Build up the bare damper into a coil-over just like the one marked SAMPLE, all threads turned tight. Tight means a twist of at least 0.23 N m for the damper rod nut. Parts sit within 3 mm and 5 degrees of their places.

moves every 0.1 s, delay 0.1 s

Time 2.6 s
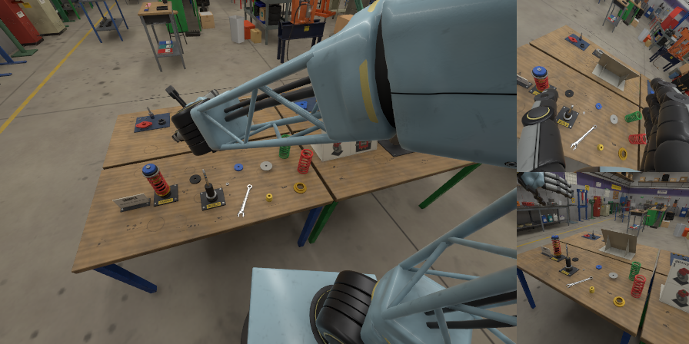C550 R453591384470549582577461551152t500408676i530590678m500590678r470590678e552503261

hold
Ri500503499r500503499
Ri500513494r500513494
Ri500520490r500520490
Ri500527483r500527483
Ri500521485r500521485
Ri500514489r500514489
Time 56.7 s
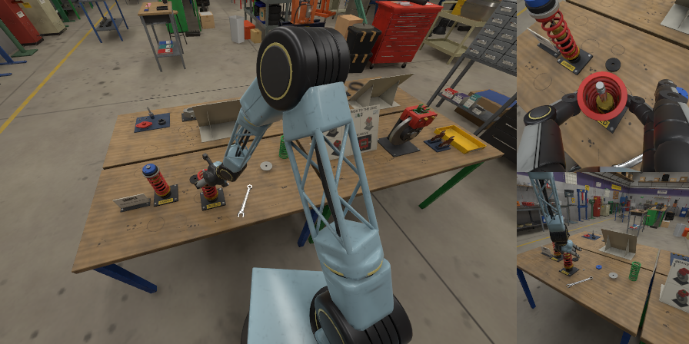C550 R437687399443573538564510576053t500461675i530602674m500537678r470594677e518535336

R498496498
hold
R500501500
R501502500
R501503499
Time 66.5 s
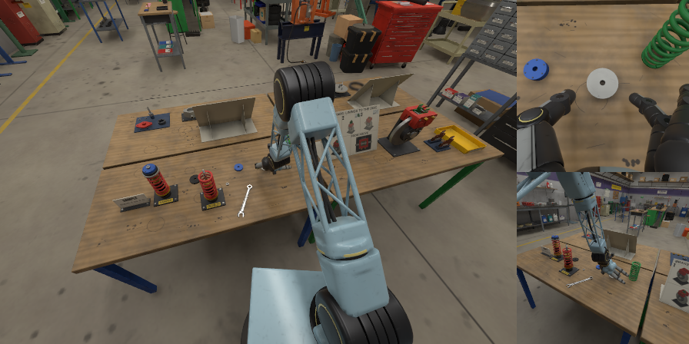C550 R515717450488580558598501520095t500440676i530625657m500558678r470624657e526557359

hold
hold
R497510509t500503500m500497500
R496520517t500505500i500499501m500493500r500499501
R496525520t500501500i500500501m500499500r500500499
R497522517t500501500m500497500r500500499
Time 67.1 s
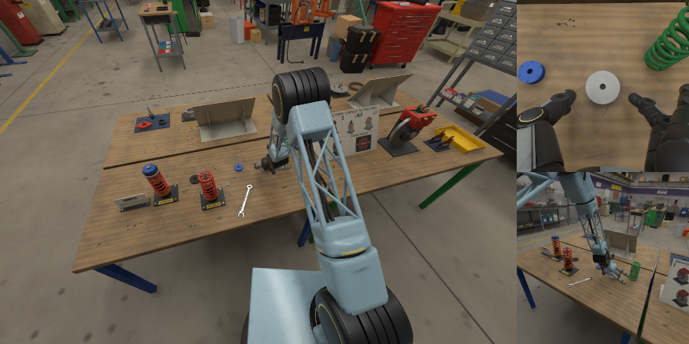C550 R514722454488580558598500520091t500441676i530624657m500555678r470624657e525562363

R498516512t500508500i500496504m500487499r500496503
R499511508t500499500i500499500m500501500r500501499
Rt500499500i500501499m500504500r500501500
R500501501m500508501r500503498
Rm500507500
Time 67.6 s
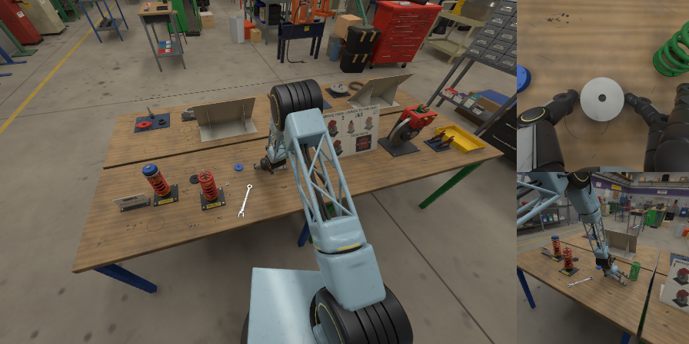C550 R513729459488580559598500520083t500444676i530623658m500550678r470624657e524570368

Rm500506500
R500501500500500500500t500501500m500499500
Rt500505500m500495500
hold
Rm500495500
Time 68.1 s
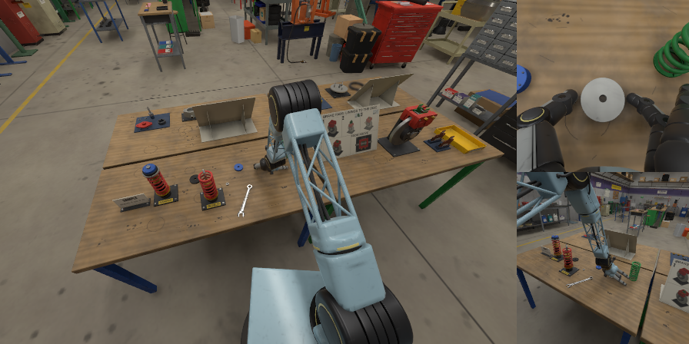C550 R512729460488580559598500520086t500443676i530625657m500553678r470625657e524570367

Rt500505500m500495500
Rt500505500m500495500
Rm500495500
Rt500505500m500495500
Rt500505500m500495500
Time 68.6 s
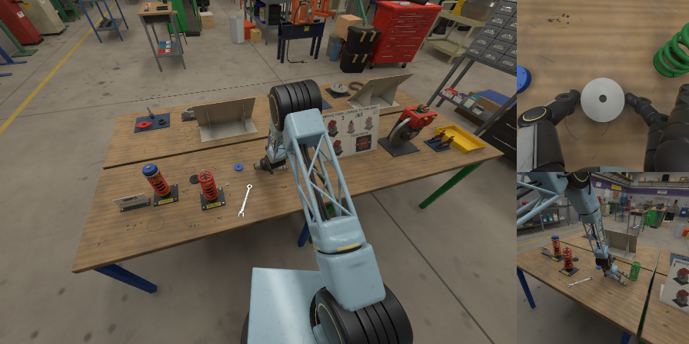C550 R512729460488580559598500520075t500449676i530625657m500547678r470625657e524570367

Rt500505500m500500501
Rt500504500m500494500r500499501
Rt500511498i500496504m500482497r500494505
Rt500518497i500493506m500470494r500493506
Rt500520496i500493506m500469493r500493506
Rt500522496i500492506m500468493r500492506
R501498500i500492506
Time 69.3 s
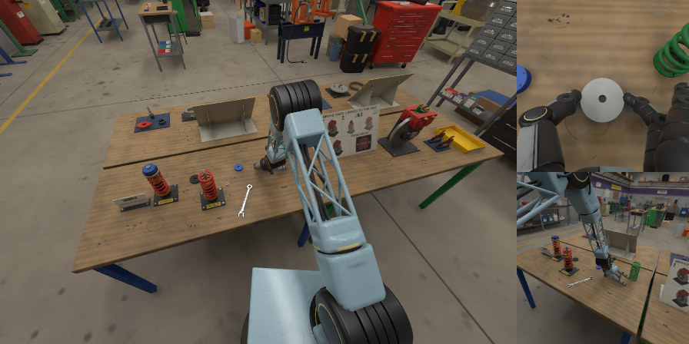C550 R512729460488580559598500520070t500451676i530619662m500544678r470621660e524570367

R500494499i500492506r500492506
R497482498i500492505r500492506
R493470495500499501500i500493505r500492505
R487458489500495500500i500495503r500492505e505466480
R481453484500492500500i500496502r500492505
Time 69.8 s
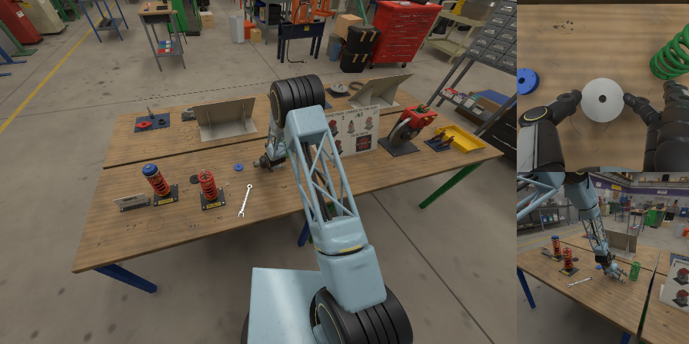C550 R511722458488580559598500520070t500451676i530607671m500545678r470611668e525565364

R475452480500491500500i500499500r500492505
R474454479500491500500i500498501r500492504
R472456477499490500500i500496502
R470458476499490501500r500496502
R468460474500490501500r500496502
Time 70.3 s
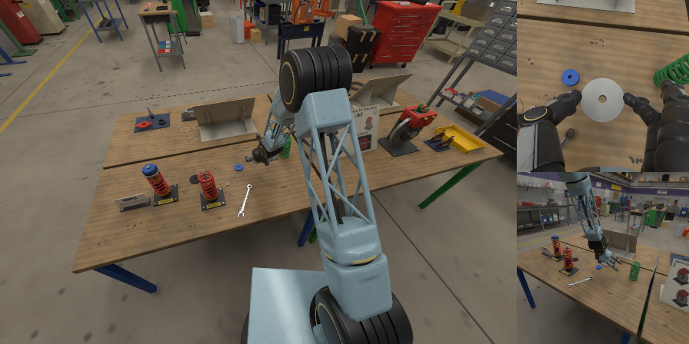C550 R499698448479580556594499535070t500451676i530602673m500545678r470598675e529544350

R466461473500490500500i500497501
R464463472499490500500
R464465472499490500500i500497501r500499500
R464468472499490501500i500497501
R461470470499490501500
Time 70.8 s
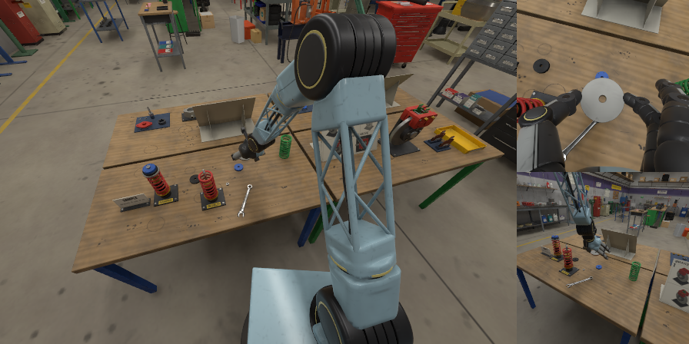C550 R481678434470580552586499551070t500451676i530597675m500545678r470594677e533530336

R461473469500490500500
R459476468500490500500
R457480467499490501500
R458485467499490501500
R459490467500490500500
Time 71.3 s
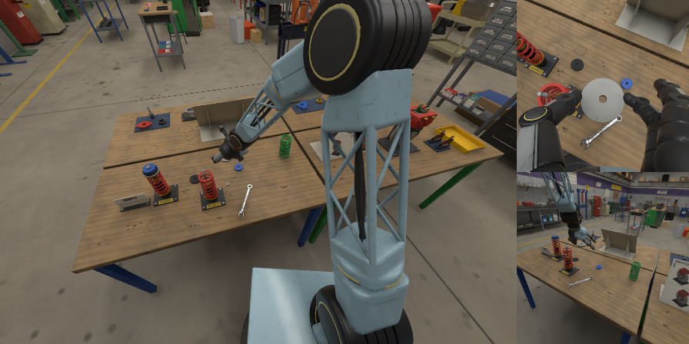C550 R459664417461580546576500565070t500452676i530595676m500545678r470594676e535523325

R460495469500491500500
R467499476500493500500
R477501483499495501500
R485501488499497501500
R490501492
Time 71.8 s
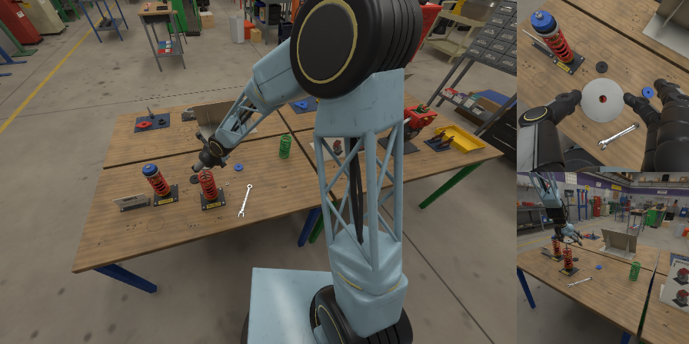C550 R441662403455580539566500575070t500452676i530595676m500545678r470594676e529522322

R493502494
R495502495
hold
hold
hold
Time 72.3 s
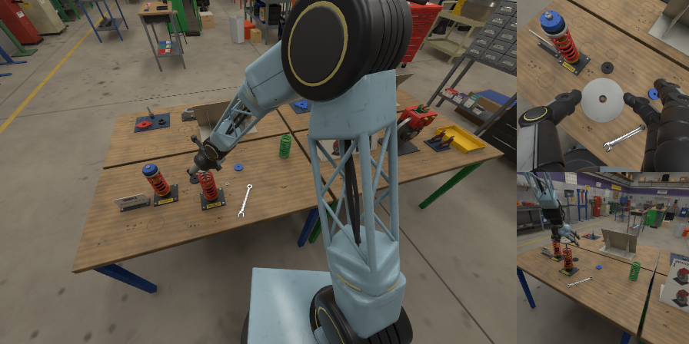C550 R437663400454580539565500576070t500452676i530595676m500545678r470594676e527522321

hold
R500499500
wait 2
R499503501
R499507502
R499510502
R500511500
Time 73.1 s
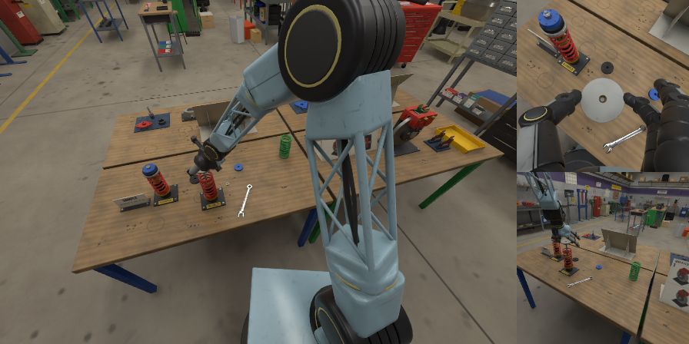C550 R437665400454580539565500576070t500452676i530595676m500545678r470594676e526523322

R500513499
R500517500
R500521500e483508505
R501521500e482509504
R501516499501500500500e486507503
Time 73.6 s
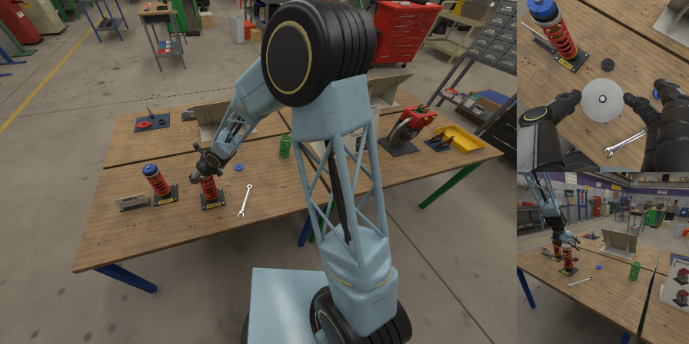C550 R436674400454580538565501576070t500452676i530595676m500545678r470594676e520526325

R501511500e491505503
R501505500e495503501
Re498501500
hold
hold
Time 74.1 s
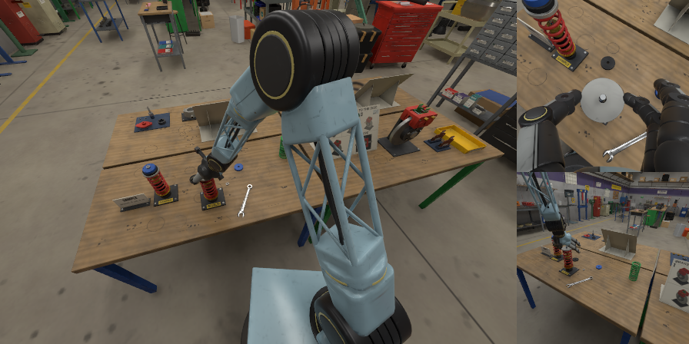C550 R437678400454580539565500576070t500451676i530595676m500545678r470594676e516529326

R500503500
R500505500
R500504500
hold
hold
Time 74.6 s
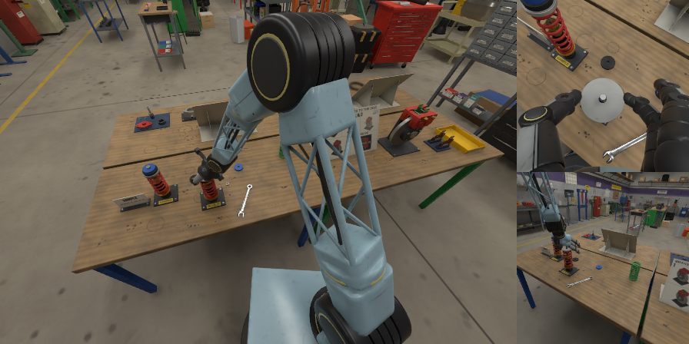C550 R437680400454580539565500576070t500451676i530595676m500545678r470594676e515529327

hold
Rt500511499m500484498
R499501501t500501500m500499500
R492502510499500500500t500499500m500501500
R483503520498499499500
R478505527497496496500t500499500m500501500
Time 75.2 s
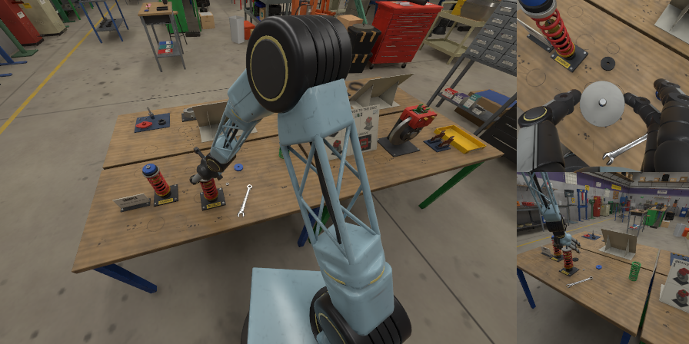C550 R434680403454580539565500576073t500450676i530595676m500546678r470594676e514530328

R477505527495493493500t500495500i500508496m500502500r500509496
R477506529494492492500t500491500i500517491m500506500r500517491
R474510533493491491500t500490500i500517490m500509500r500517490e502538540
R472516534492490490500t500492500i500516489r500516489e487544536
R471521531493489489500i500514490r500514489e472547528
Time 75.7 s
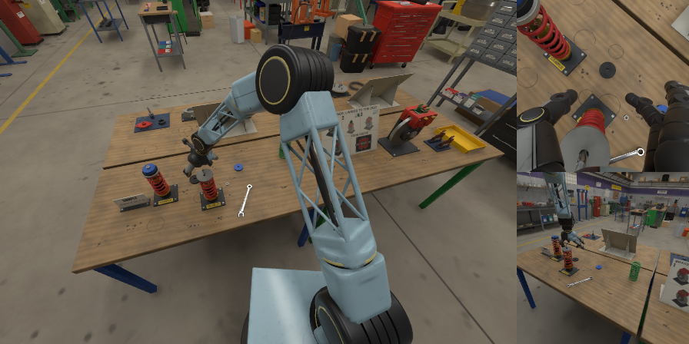C550 R421685418463590524554500584088t500441676i530611667m500553678r470611668e518545347

R474524529494489489500r500511492e464549522
R477528525494490488500t500501500i500506495r500507495e458550515
R480532522495490488500i500502498e452552508
R482535517496490489500t500502500r500501499e454554505
R485536513497491489500t500503500i500504496e460556504
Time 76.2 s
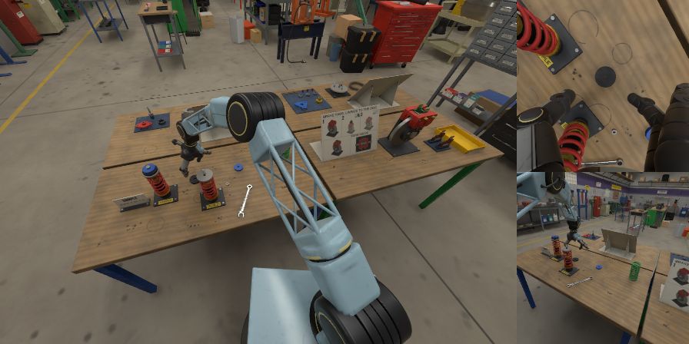C550 R409700432480598507536501593093t500439676i530622660m500555678r470624657e499572358

R490532510498493490500e469550502
R494526506499494493500e477538500
R497517502500496496500r500502498e486523499
R499512501i500503497e493513500
R500508501e498506501
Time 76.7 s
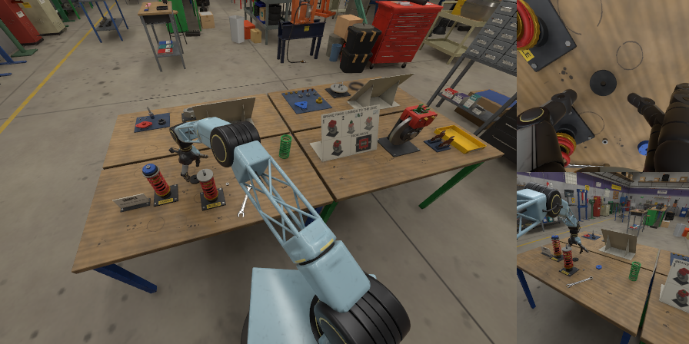C550 R406714435493600501525501597090t500442676i530622660m500555678r470623659e484595359

R500506501
R500504500r500503497
Ri500503497
hold
hold
Ri500503497
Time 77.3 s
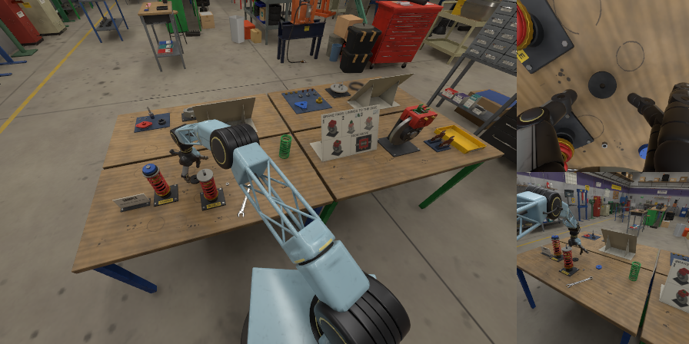C550 R405716436493600502526500597090t500442676i530620661m500555678r470622659e483598360

Rt500499500i500505495m500499500r500502498
R500507499t500503500m500496500
R499518499t500507500m500495500
R498525500t500504500m500495500
R498524501t500504500m500495500
R499519500t500504500
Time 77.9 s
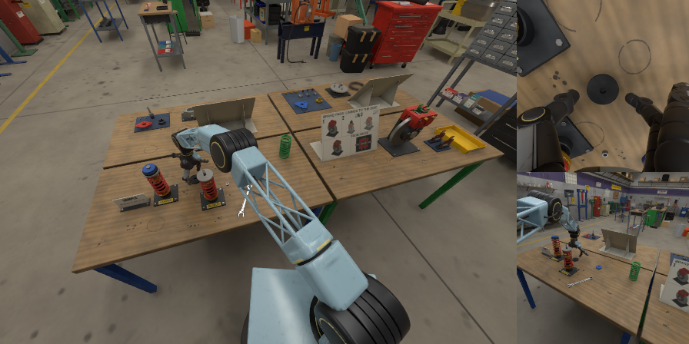C550 R405724435493600501526500597081t500446676i530619662m500550678r470621660e482602360

R499513500t500504500
R499508500t500502500i500505495m500496500
Rt500508499i500503498m500485498r500501499
Rt500515498i500499501m500476496r500497503
Rt500501500i500505496m500503501r500505496
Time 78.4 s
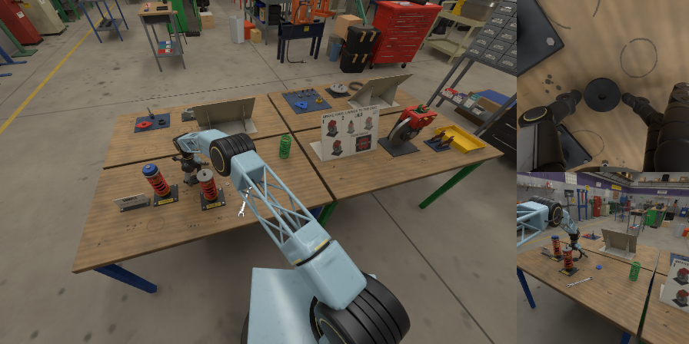C550 R404729436493600502526500597066t500451676i530620661m500540677r470621661e481607361

Rm500512502r500505496
Ri500504496m500514502
Rt500498500m500512501
Rt500499500i500504497m500511501r500501499
R502493500
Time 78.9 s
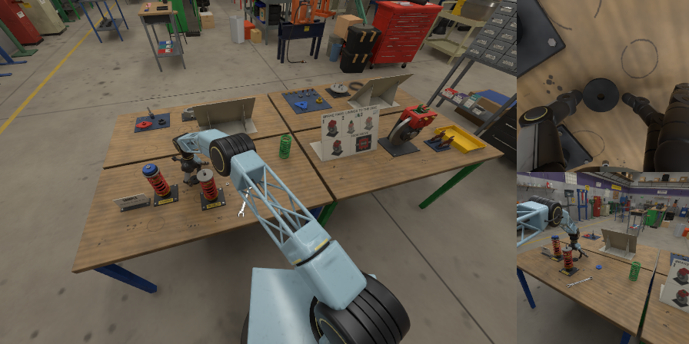C550 R404729436493600502526500597072t500451676i530621660m500546678r470623659e481607360

R503479500i500503497
R502470499m500500501
R502471498m500495500
R500486498
R499503497m500496499
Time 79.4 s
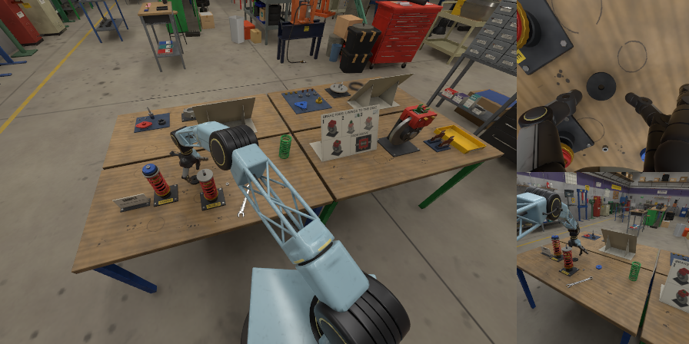C550 R405718435493600502526500597076t500451676i530625657m500550679r470623659e483599360

R498518497
R497525499
R498524500
R499518500
R500509500
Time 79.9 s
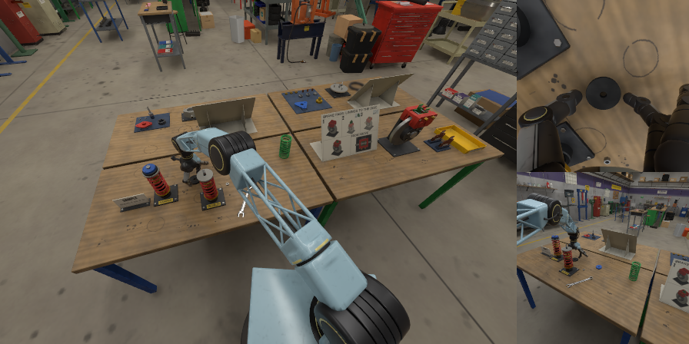C550 R404728434493600501526500597073t500451676i530625657m500547678r470623659e481605360

hold
hold
Rt500502500m500498501
R500500500t500505500m500495501
hold
Rt500505500m500495500
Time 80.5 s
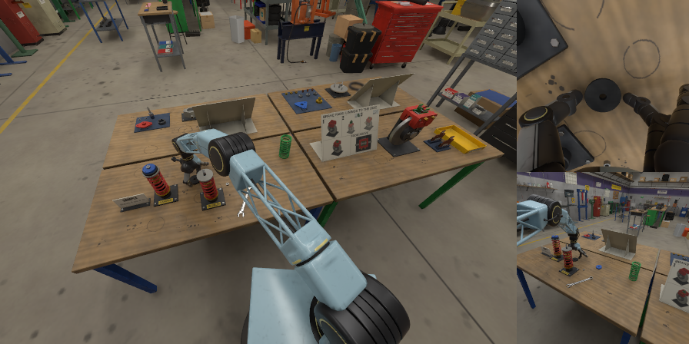C550 R404729435493600502526500597071t500452676i530625657m500546678r470623659e480606360

Rt500505500m500495500
Rt500505500m500495500
R501500499t500501500m500495500
Rt500501500m500497500
Rt500504499i500497503m500493499r500499500
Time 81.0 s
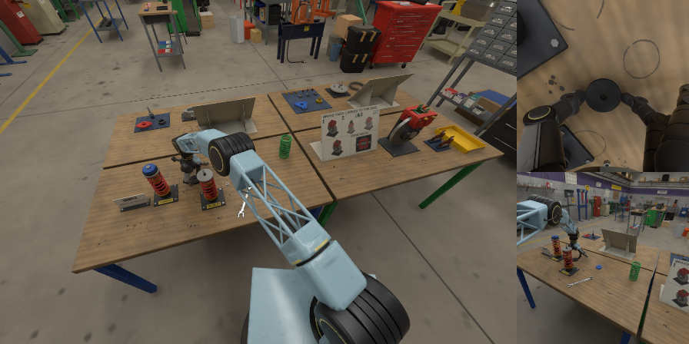C550 R404729434493600502526500597062t500457676i530625657m500543678r470623659e481606360

Rt500508499i500493506m500489498r500496504
Ri500493506m500488498r500492506
Ri500492506m500490498r500493506
Rt500505499i500492506m500492499
Ri500492506r500495503
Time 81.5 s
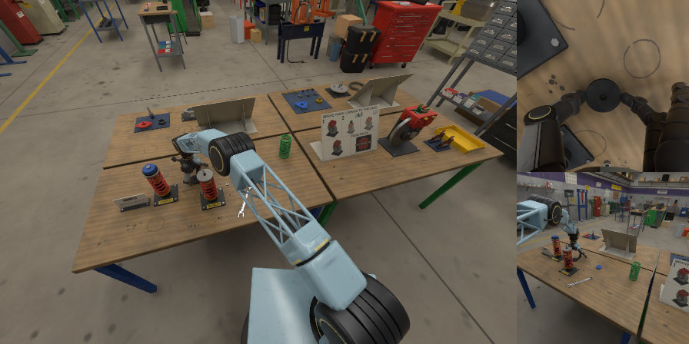C550 R404729434493600502526500597059t500459676i530616664m500541678r470614666e481606360

Ri500494504r500498501
hold
Rr500497502
Ri500499501
R500498500
R500494500
R501483500500499500500i500501499
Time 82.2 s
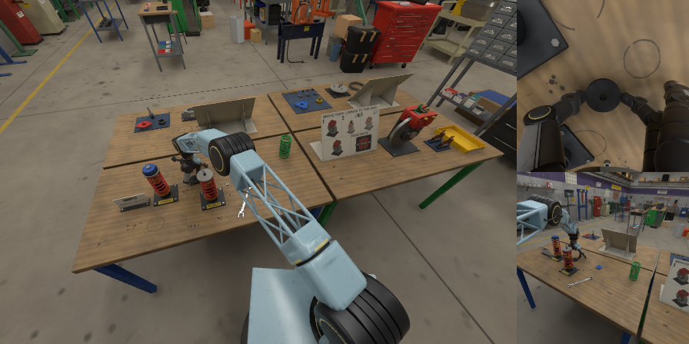C550 R404728434493600502526500597060t500459676i530608670m500541678r470608670e481606360

R501471499500497500500
R502462499500491500500
R504460499500484500500i500499500
R505461498500481499500
R506461497500480499500e515477502
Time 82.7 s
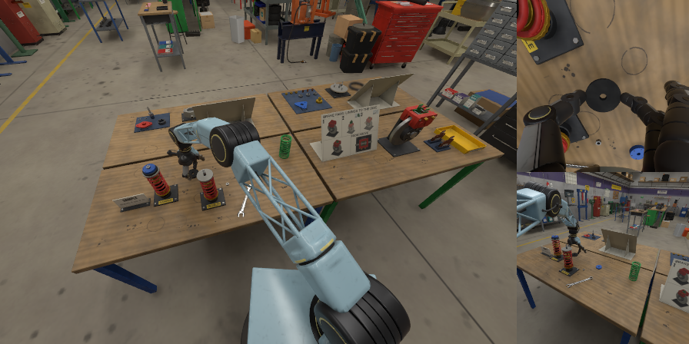C550 R405712434493600501509500600060t500459676i530608669m500541678r470608670e484595359

R508461496499480500500e517477502
R510461496499480500500e516475500
R511462494499481500500e516475499
R512463493500481500500
R515465493500481499500
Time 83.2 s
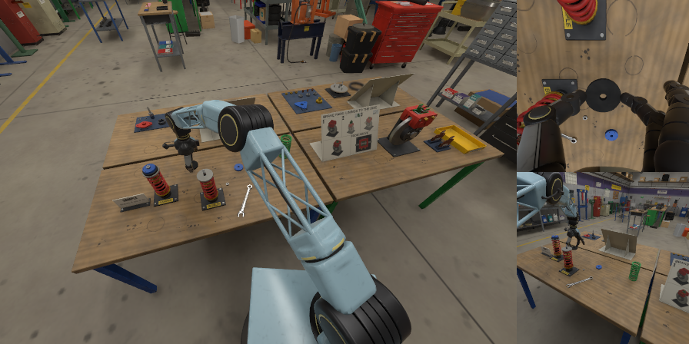C550 R410691431493600499473499596060t500459676i530608669m500541678r470608670e492581359

R516464491499480499500
R517466489499480500500
R519467488499481500500
R522469485499481499500
R522472483499481499500
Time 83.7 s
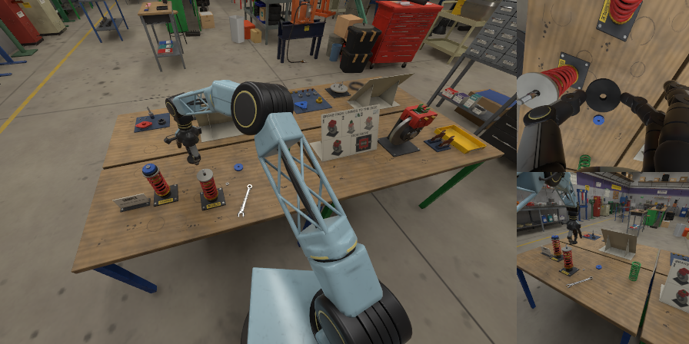C550 R419673426494600497440499580060t500459676i530608669m500541678r470608670e503565356

R524476482499481500500
R526478480499481500500
R526482479499482500500
R524487479499483499500
R520493482499486499500
